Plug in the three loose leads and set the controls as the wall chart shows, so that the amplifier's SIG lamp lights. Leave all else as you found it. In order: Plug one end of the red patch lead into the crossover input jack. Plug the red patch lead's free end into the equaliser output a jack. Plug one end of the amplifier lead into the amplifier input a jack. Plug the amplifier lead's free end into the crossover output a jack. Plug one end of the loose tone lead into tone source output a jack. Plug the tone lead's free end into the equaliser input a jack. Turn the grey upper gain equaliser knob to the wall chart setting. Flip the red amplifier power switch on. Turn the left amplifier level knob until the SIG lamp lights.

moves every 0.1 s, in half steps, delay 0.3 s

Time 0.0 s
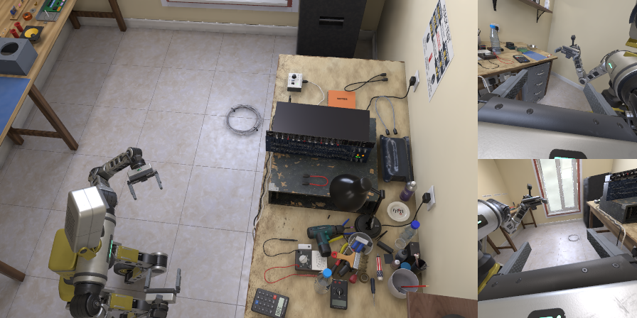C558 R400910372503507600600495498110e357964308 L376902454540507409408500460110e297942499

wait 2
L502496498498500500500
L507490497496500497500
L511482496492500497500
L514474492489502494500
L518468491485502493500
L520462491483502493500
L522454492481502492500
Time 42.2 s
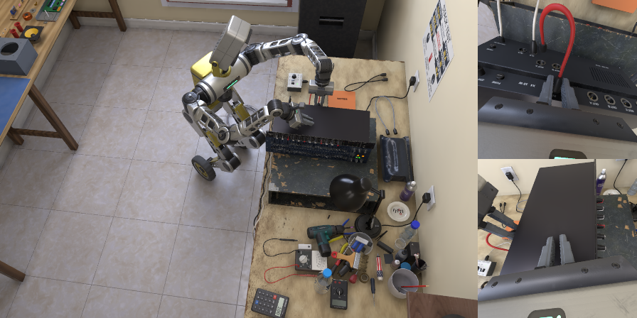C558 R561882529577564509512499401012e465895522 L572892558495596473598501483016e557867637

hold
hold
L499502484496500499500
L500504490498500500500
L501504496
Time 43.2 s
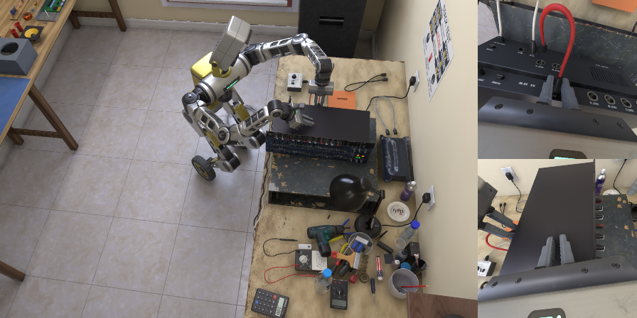C558 R561882528577563509512500401012e465895522 L572892558495596472598500483016e558867637

L501504496
L503502496
L504500499
L504498499
L502496498
L502492500
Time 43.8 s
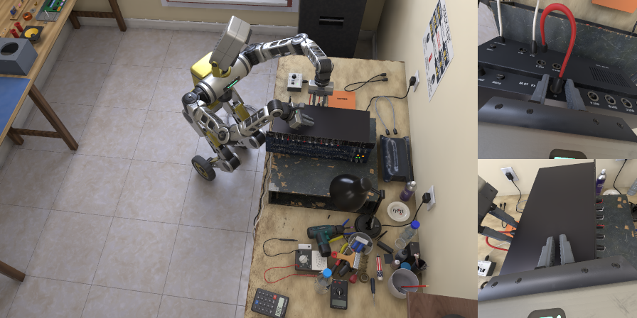C558 R561882529577563509512500401012e465895522 L572892558495596473598500483032e558867637

L503488505500502498500
L499482514499508494500
L492480523496516489500e501486537
L484488534493526482500e508490558
L476498540492534476500e513498572
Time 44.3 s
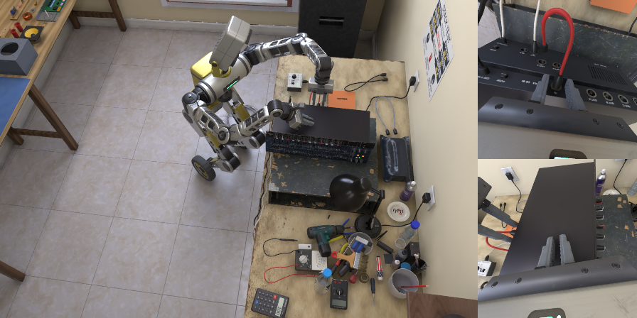C558 R561882528577563509512500401012e465895522 L571888560496596473598498480032e557865638

L471504548489542470500
L469506549489546470500
L472514542491542472500
L477522528492534476500
L486534508495524485500
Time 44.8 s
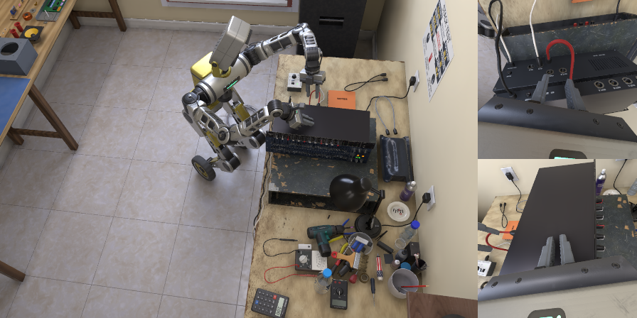C558 R561882529577563509512500401012e465895522 L564887572508592463583473451032e561866658

L498544491498514491500
L506550481e506512499
L508546479
L508536481
L506524487
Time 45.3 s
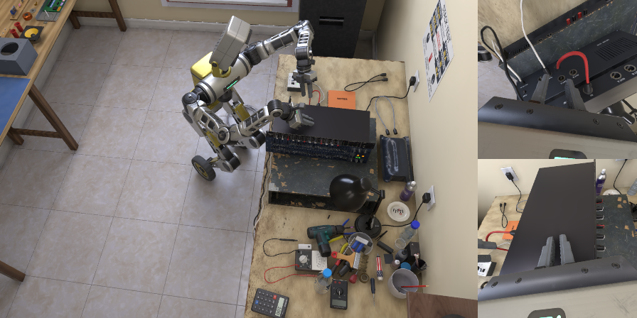C558 R561882529577563509512500401012e465895522 L561895574514589456567459438032e563871665

hold
hold
hold
hold
hold
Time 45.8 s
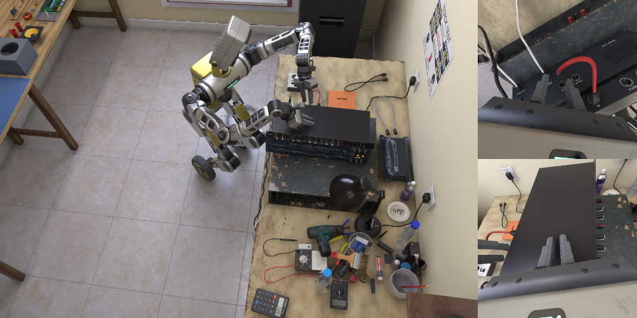C558 R561882529577563509512500401012e465895522 L561900572513589456567460438032e564872664

L503508494
L504514491500502502500
L506524487
L507530483498502502500
L508534481
L508534481
L505530483500500502500
L504522487
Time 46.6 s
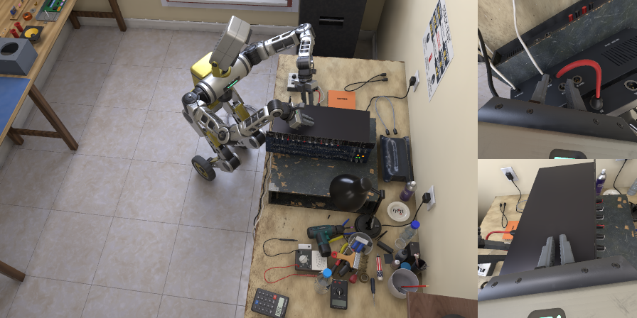C558 R561882529577563509512500401012e465895522 L562905569512589455566459437032e565875662

L506516491
L503510494
L503506496
hold
L503502496500500500468
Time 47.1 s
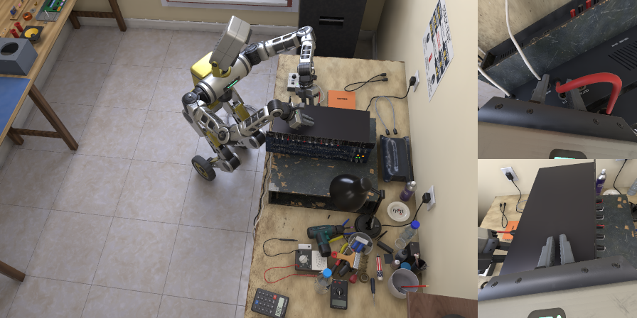C558 R561882529577563509512500401012e465895522 L563911566511589455567460437032e566877661

hold
hold
hold
hold
hold
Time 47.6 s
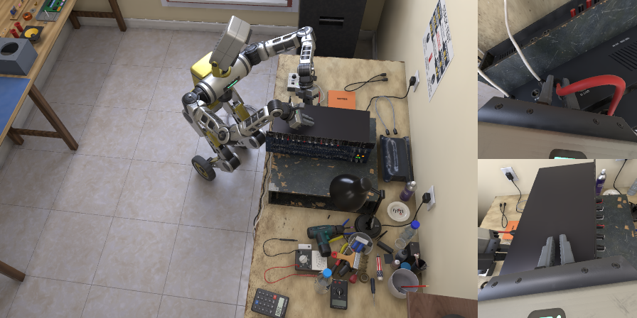C558 R561882529577563509512500401012e465895522 L563911566511588455567459437016e566877661

L502504498493500503500
L502502498483498503500
L503500496471496505500e501518549
L503500496462496507500
L503500496458496509500
L503500496458496509500
L502498498458496509500
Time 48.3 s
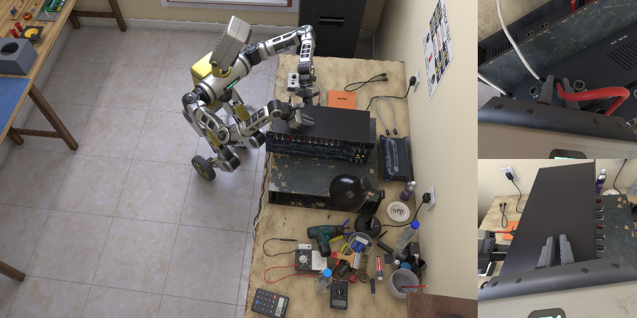C558 R561882528577563509512500401012e465895522 L563911566510578438569450448016e566881670

L502496498458496509500
L502496498458496509500
L502498500458496507500
L504498501468496506500
L502500500479498504500
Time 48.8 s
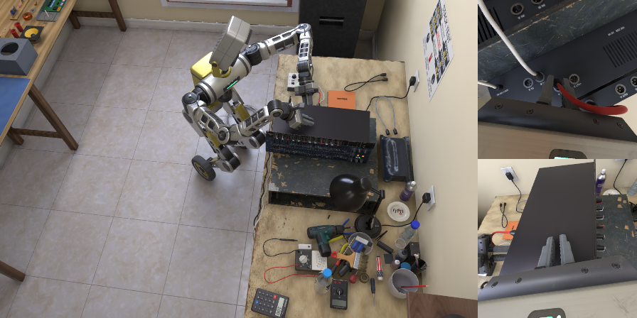C558 R561882529577563509512500401012e465895522 L563909565508548413575440474016e565892685

hold
hold
hold
hold
hold
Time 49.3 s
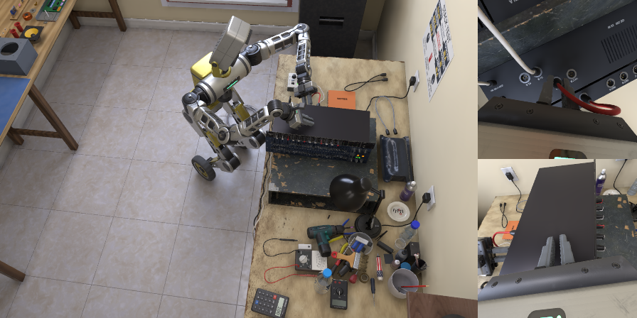C558 R561882529577563509512500401012e465895522 L562909566508532406577438486016e563897689

hold
L503502494500498502500
L504500489
L501500484
L500500480
L500502478
L498504475500500500500
L498504475
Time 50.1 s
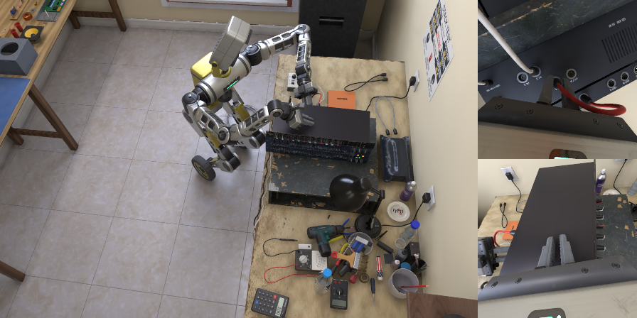C558 R561882529577563509512500401012e465895522 L562908563509532406578439487016e565896687

L498502477
L502502480
L502502478
L500502476
R504540491 L501502474
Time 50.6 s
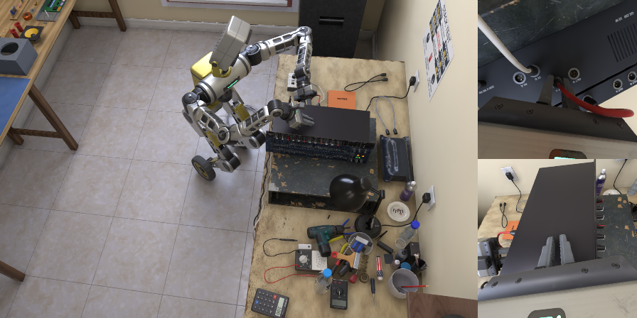C558 R561882529577564509512499401012e465895522 L562908560509532406578438487016e566896682

hold
L500502476
hold
R507540493 L502502480
hold
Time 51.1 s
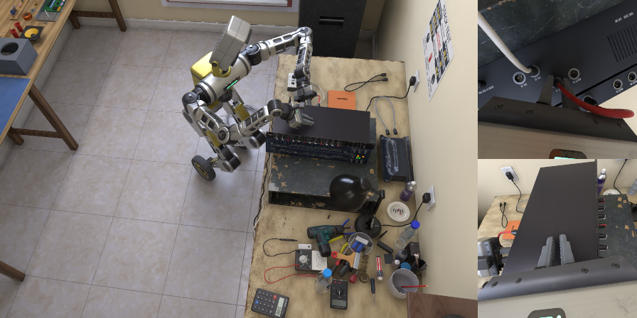C558 R561882529577564509512499401012e465895522 L561908559510533406578438487016e567896681

hold
L503502486
L502502490
L503502494
L505502497
L504502499
hold
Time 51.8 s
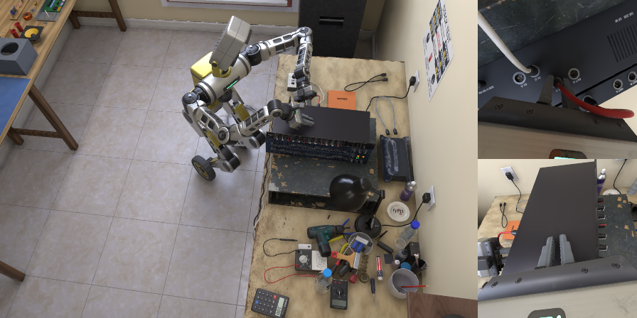C558 R561882528577564509512500401012e465895522 L561908559510533406578438487016e566896681

hold
L503502496498500502512
R507538495
R505534495 L503502496500502500500
R501526496 L502502498
R496508497 L502502502
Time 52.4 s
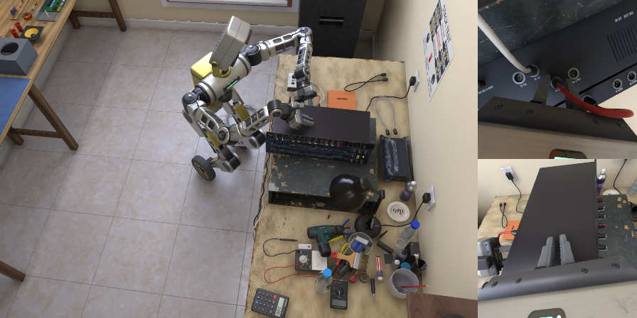C558 R561882528577564509512500401012e465895522 L562908559510532406578438487028e566896682

R492490501 L501500506
R482470509 L500498510
R467454516 L498492520
R446458527 L495486540
R432466538 L493480560
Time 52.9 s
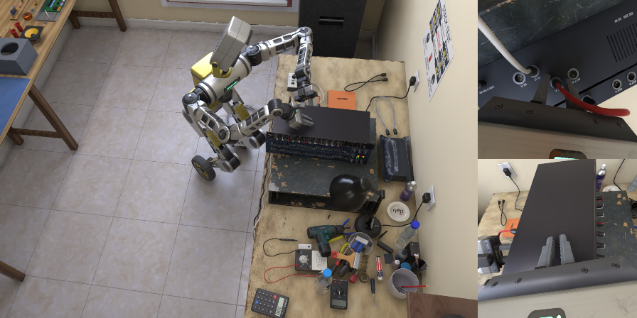C558 R559879529574567509512500401012e465891523 L562908560509532406578438487028e566896683

R420474546 L491472584
R418482550 L490466598
R422486549e477504484 L490468600
R431488542e482502489 L490472588
R452492528e489498494 L492480564
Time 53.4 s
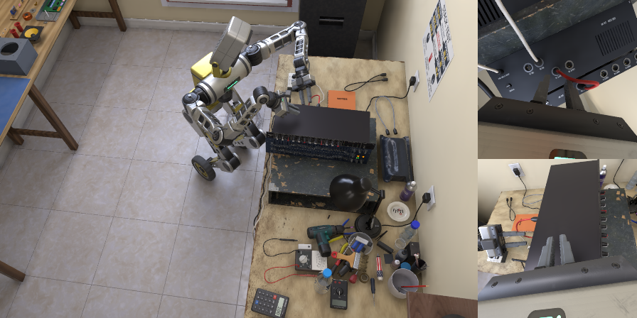C558 R541870539574566509512500401012e457889517 L560901578509532406578438487028e557898701

R473494515 L495488540
R488498508 L499494518
hold
hold
hold
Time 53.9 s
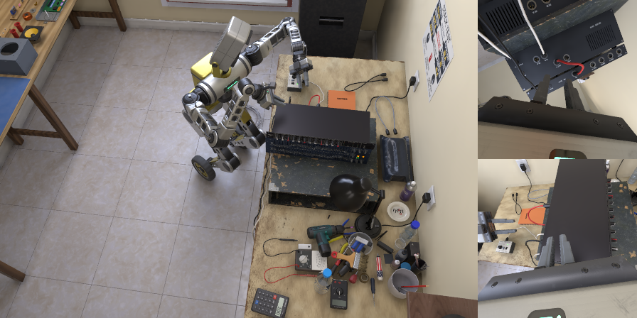C558 R529868546574567509512500401012e454889516 L558896594509532406577438487028e547903713

hold
hold
L498500502
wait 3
L511504504500498500500
L529510507502492502500
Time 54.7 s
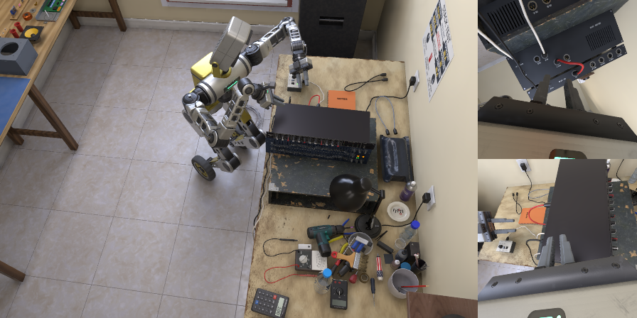C558 R529868546574567509512500401012e454889516 L558896594509532406578438487028e546903713

L554520514505482505500
L575528522509470508500
L588532532512458512500
L590534539514452515500
L593534548512448514500
L594536554511446516500
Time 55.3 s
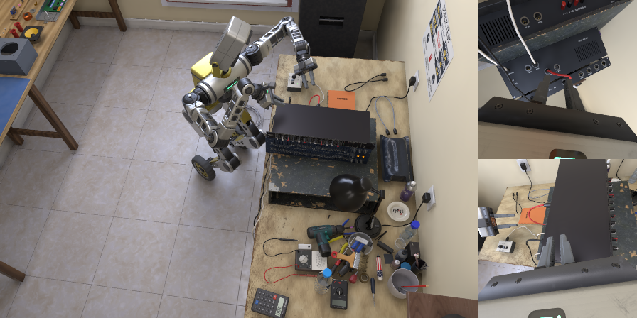C558 R529868546574567509512500401012e454889516 L571901598523537410582442497028e545904714

L593538560509446518500
L588538563507448520500
L587538571505448519500
Re500500498 L588538577505446519500e507506493
L585538581502446521500
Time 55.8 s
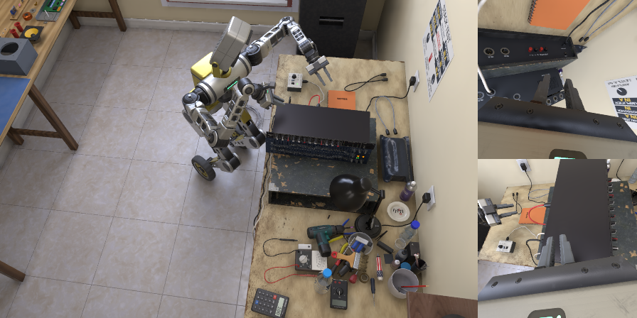C558 R529868546574567509512500401012e454889516 L597911612555552434583454533028e546903714

L579538581498448520500
L574542587498450520500
L573538591496450520500
L570538594493448517500
L566538597493448517500
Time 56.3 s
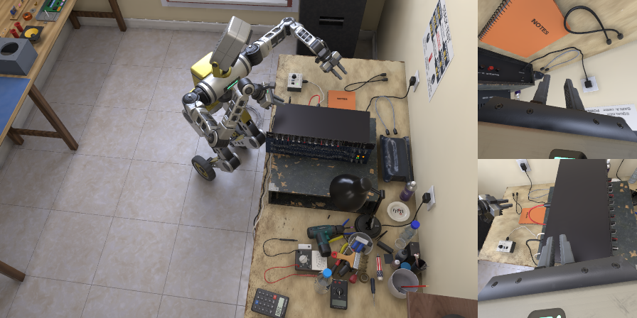C558 R529868546574567509512500401012e454889516 L620921633568565466564468570028e547903712

L559538598491450517500
L554536595489450514500
L551538601487450514500
L548538604485448514500
L543536608486450512500
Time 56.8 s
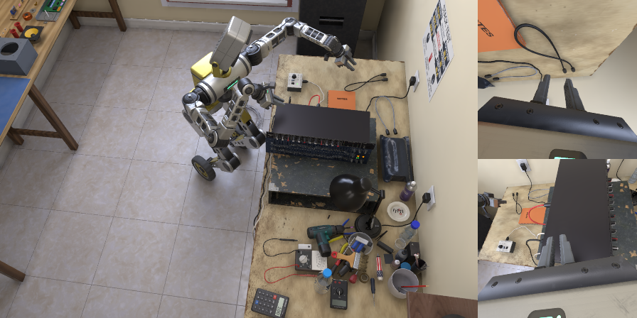C558 R529868546574567509512500401012e454889516 L638932659566575494528483594028e549902710

L538534605486454510500
L531532599487462506500
L522528589491472504500
L514520566496484501500
L510510536498494500500
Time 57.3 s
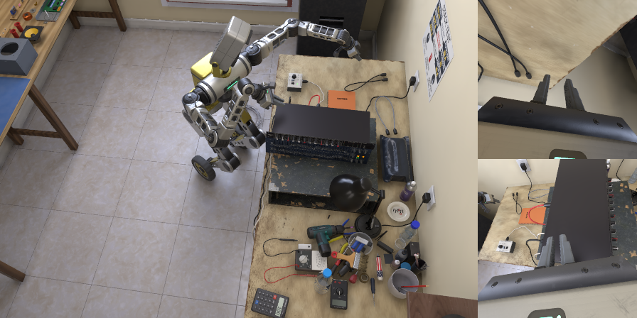C558 R529868546574567509512500401012e454889516 L650942688555583511484497599028e552902707

L505504515500498500500
hold
hold
hold
B504500497
